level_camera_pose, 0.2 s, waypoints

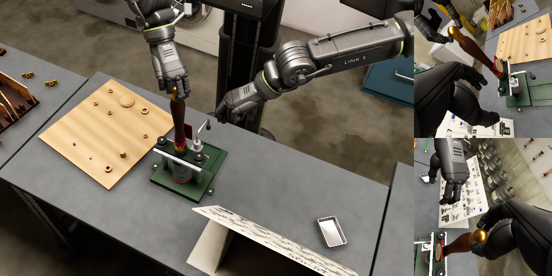R -54 591 563, -1 100 1, 42 1 -91, 24, tips 14 22 103, 20 59 105, 5 59 104, -8 34 55, -18 33 50. L 83 663 547, -1 100 0, 100 1 6, 50, tips 12 -8 104, 20 -70 106, 5 -71 105, -8 -34 56, -18 -33 50. Base. Camera 985, 2 81 59, 100 -2 0
R486648391499600501542501409024t500500500i500500500m500500500r500500500l500500500 L521666387499600500600501506050t500500500i500500500m500500500r500500500l500500500 B500500500

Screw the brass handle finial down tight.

R486648390500600500582500443036t499492501i500504501m500504501r500500501l500500501 Li500501500
